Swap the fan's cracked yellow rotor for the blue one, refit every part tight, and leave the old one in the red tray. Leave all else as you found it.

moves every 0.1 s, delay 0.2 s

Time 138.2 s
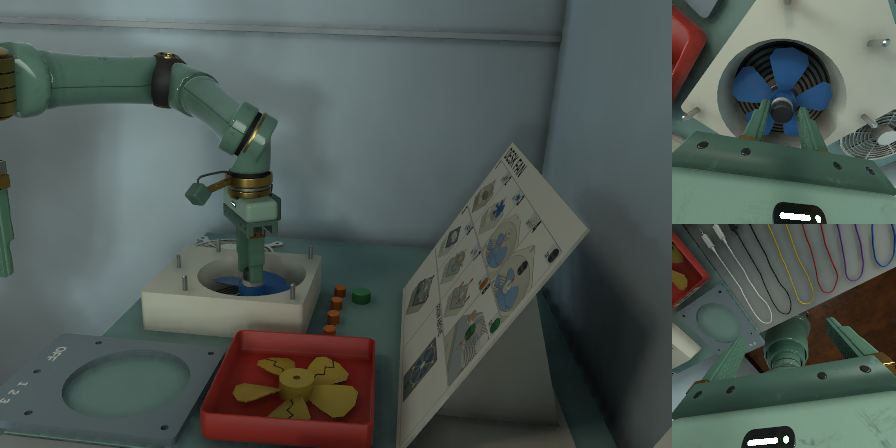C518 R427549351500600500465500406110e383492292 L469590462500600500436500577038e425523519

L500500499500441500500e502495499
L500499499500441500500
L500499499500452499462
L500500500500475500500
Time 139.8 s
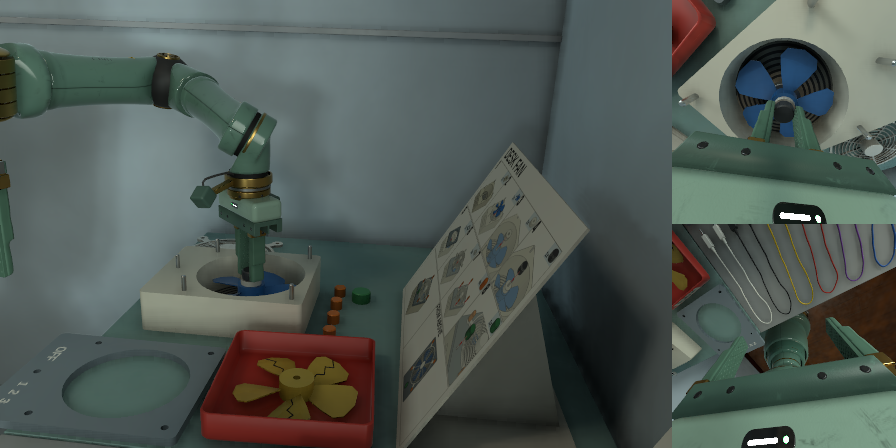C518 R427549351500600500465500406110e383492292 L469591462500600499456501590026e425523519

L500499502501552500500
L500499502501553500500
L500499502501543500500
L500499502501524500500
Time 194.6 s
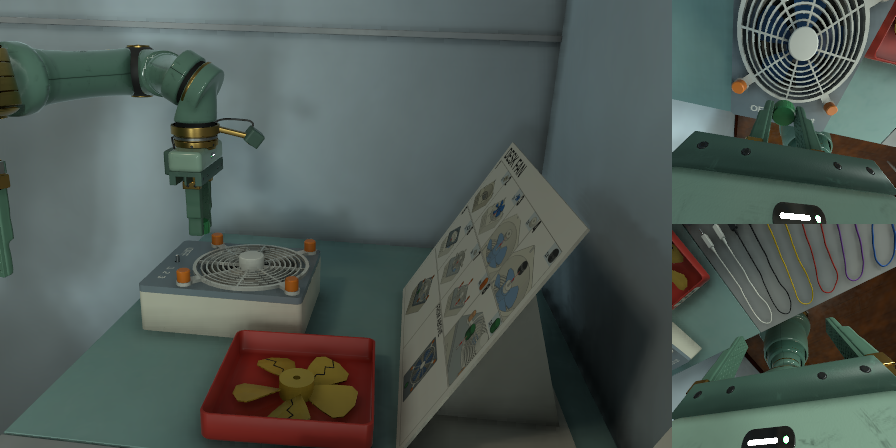C518 R427549351500600500465500406110e383492292 L446574466501600500491500400029e409521529

L495500499
hold
hold
hold
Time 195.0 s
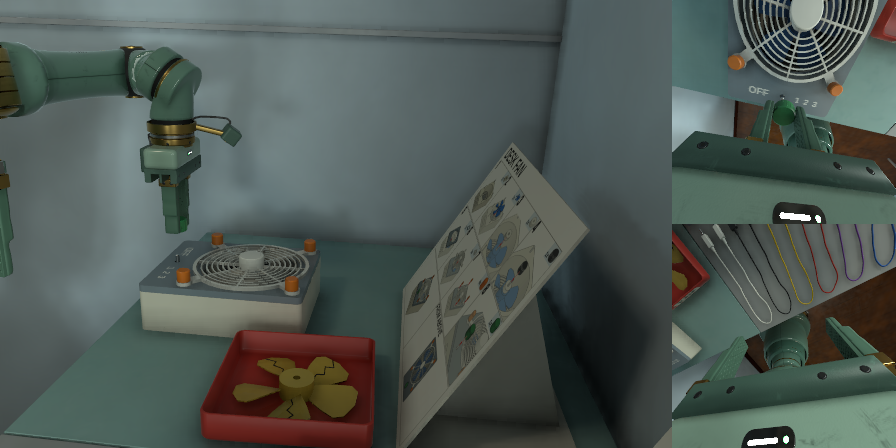C518 R427549351500600500465500406110e383492292 L441573465500600500491500400029e408521529

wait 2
L499509501
L498519502
L498521502
L498517502
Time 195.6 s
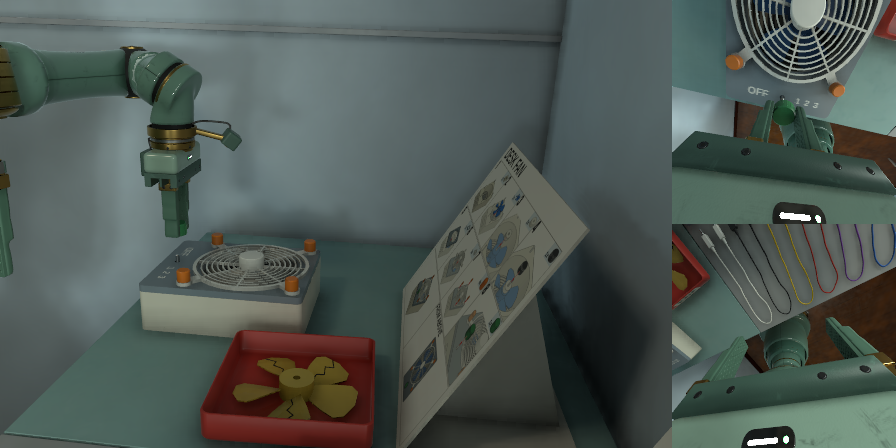C518 R427549351500600500465500406110e383492292 L441577465499600500491500400029e407521530

L499513501
L499511500
L500510500
L500510500
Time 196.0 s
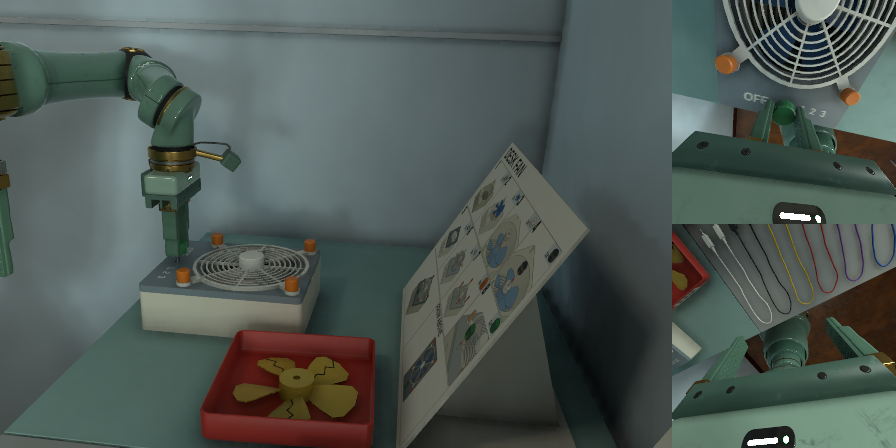C518 R427549351500600500465500406110e383492292 L440584466500600500491500400029e407522530

L499510500
L499508500
L499508500500500500500
hold
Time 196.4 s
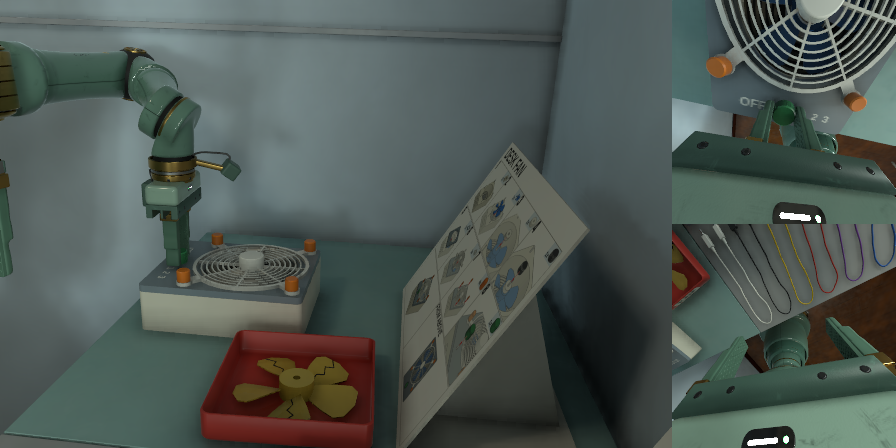C518 R426549351500600500465500406110e383492292 L441586466500600500491500400029e407522530

L499503500
L499499500
L499498500
L499497500
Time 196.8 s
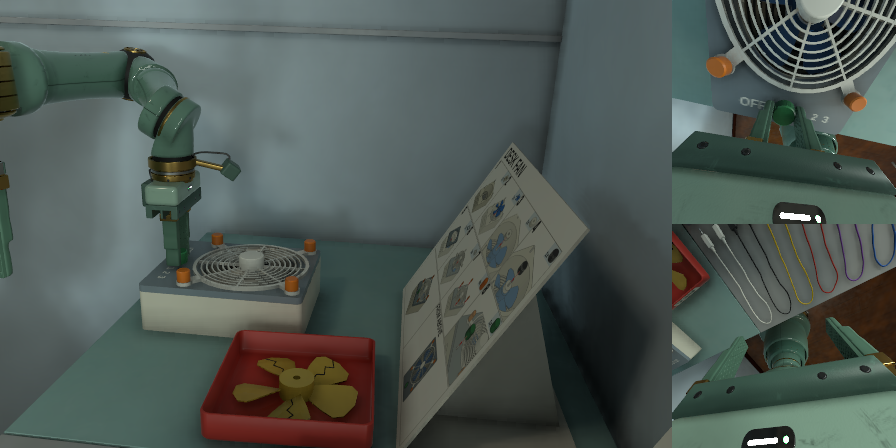C518 R427549351500600500465500406110e383492292 L441586466500600500491500400029e407522530

hold
hold
L499499500
L499500500500500500513
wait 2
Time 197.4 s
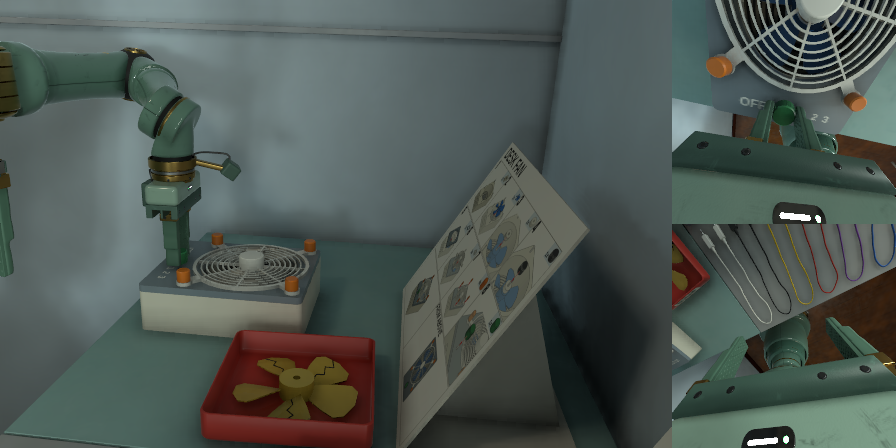C518 R427549351500600500465500406110e383492292 L441586466500600500491500400042e407522530

hold
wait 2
L500488500
L501475500500500500540
L505462499500500500540
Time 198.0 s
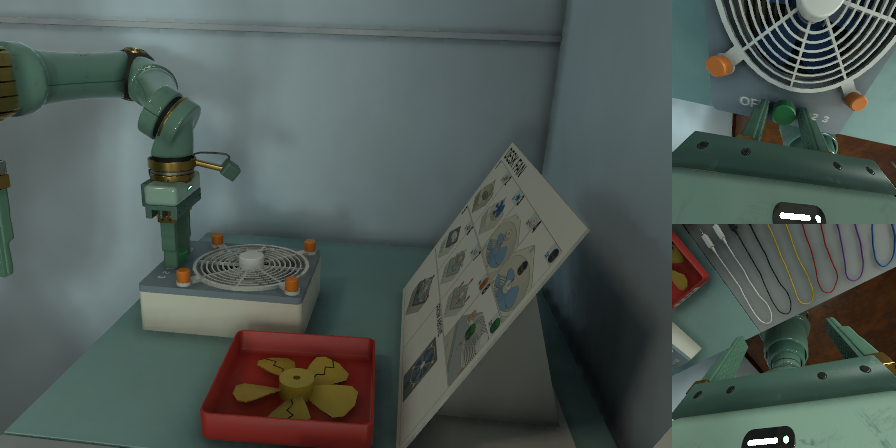C518 R427549351500600500465500406110e383492292 L441585466500600500491500400042e407522530

L510454499500500500540
L515454499500500500532
L517459499
L515468499
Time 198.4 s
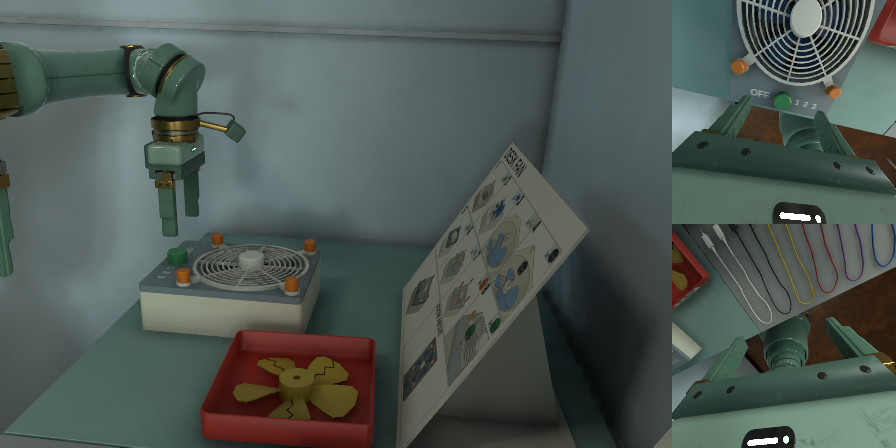C518 R427549351500600500465500406110e383492292 L444567465501600500490500400110e409520529

L511477499
L506488499
hold
hold
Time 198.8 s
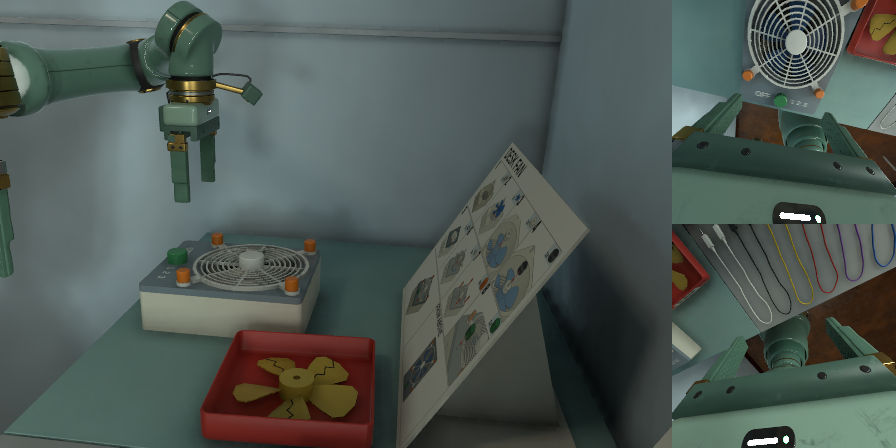C518 R427549351500600500465500406110e383492292 L449557465500600500490500400110e413518527

hold
hold
hold
hold
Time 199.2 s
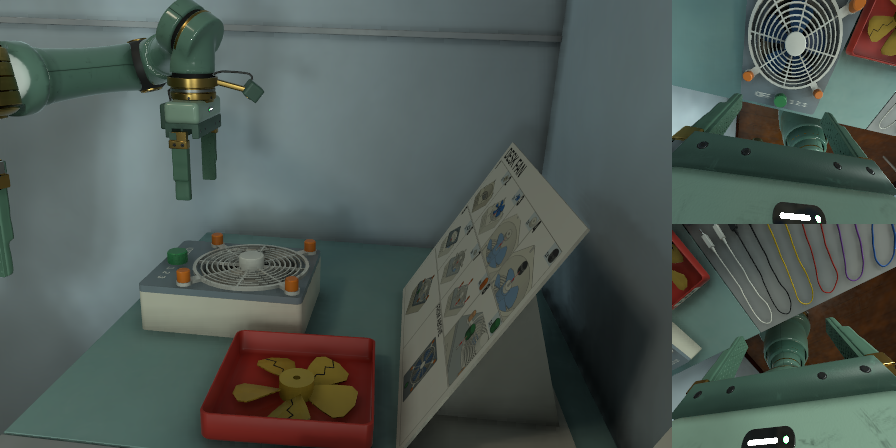C518 R427549351500600500465500406110e383492292 L450557465500600500490500400110e414518526

hold
hold
hold
hold
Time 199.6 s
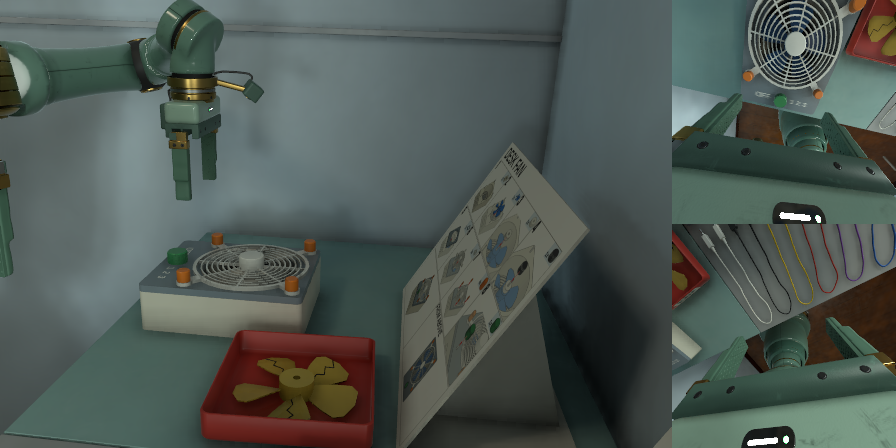C518 R427549351500600500465500406110e383492292 L450557465500600500490500400110e414518526

done
